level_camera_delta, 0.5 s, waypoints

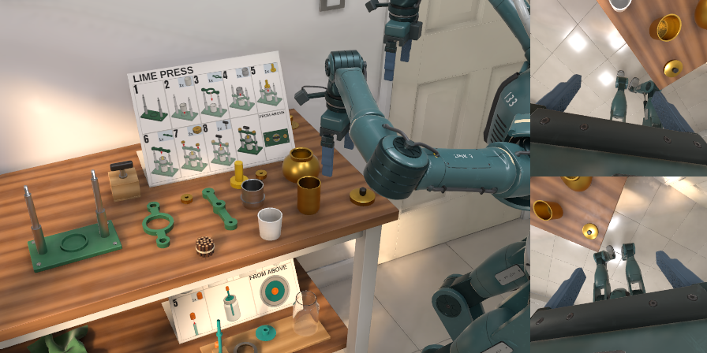R 311 665 1454, 0 100 0, 47 0 88, 110. L 148 746 1176, 0 100 0, 47 0 88, 110. Base. Camera 993, -1 56 83, 100 1 0

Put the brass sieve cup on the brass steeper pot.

R500500500 L500500500 B525450551
